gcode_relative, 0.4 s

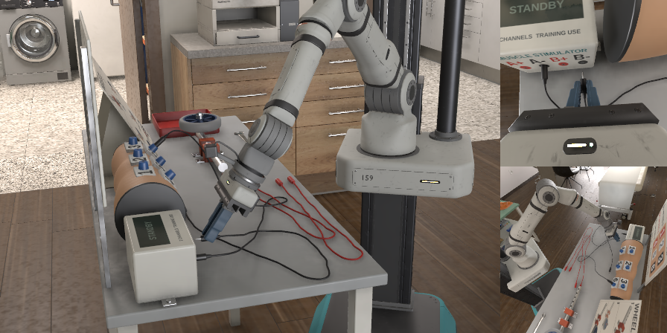R 682 -301 51, 28 -49 -83, -87 -49 0, 11. Base. Camera 1863 98 624, -91 -24 -33, -25 97 -3

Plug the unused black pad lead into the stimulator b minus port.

G91 G1 X-0.8 Y-0.9 Z0.4 A0.0 B0.0 C0.0 S0.0
